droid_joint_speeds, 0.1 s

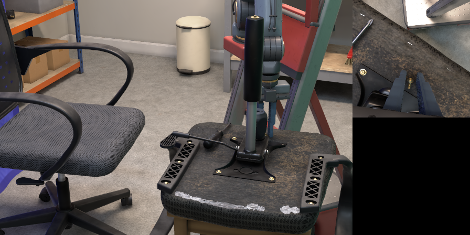R joints -67 26 129 0 25 -10, 273 406 642, 0 1 -100, -97 24 0, 22. Torso joints 435. Camera 1140 1846 1443, -34 -85 -41, -93 38 -2

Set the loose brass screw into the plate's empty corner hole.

[0.00, 0.00, 0.00, 0.00, 0.00, 0.00, 0.85, 0.000]
